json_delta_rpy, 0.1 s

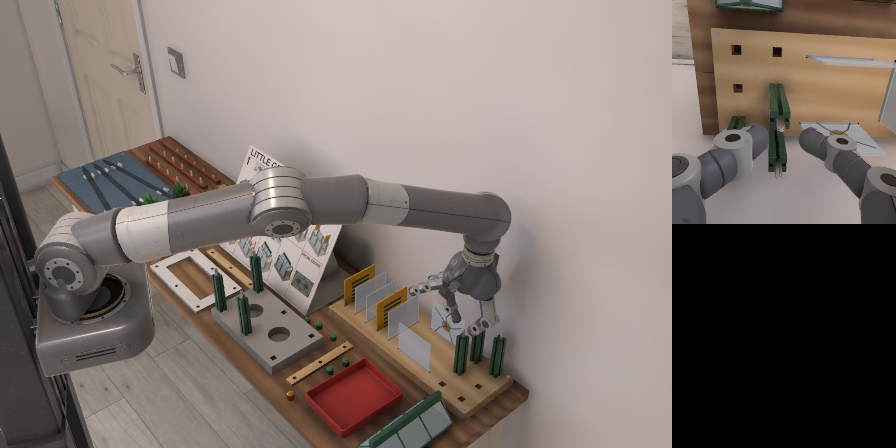R 786 -120 995, -3 7 -100, -39 92 8, 24, tips 0 -25 176, 30 125 157, 0 23 178, -30 125 157. Camera 222 -1130 2026, 23 79 -57, 96 -29 -2

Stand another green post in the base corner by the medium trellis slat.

{"arm": {"position": {"x": -0.4, "y": -0.9, "z": -6.5}, "rotation": {"roll": 0.0, "pitch": 0.1, "yaw": -0.5}}}
